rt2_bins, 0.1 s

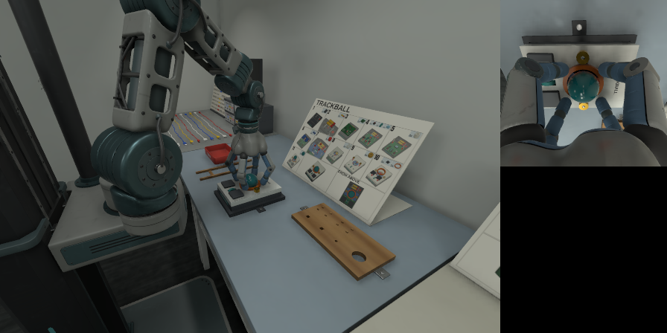R 383 0 869, 0 0 -100, 71 -70 0, 68, tips 0 -43 157, 44 0 158, 0 43 158, -44 0 157. Base. Camera 122 -572 1224, 37 81 -45, 90 -43 -2

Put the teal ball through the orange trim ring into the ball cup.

0 128 128 135 128 128 128 147 128 128 128 128 128 128 128 128 128 128 128 128 128 128 128
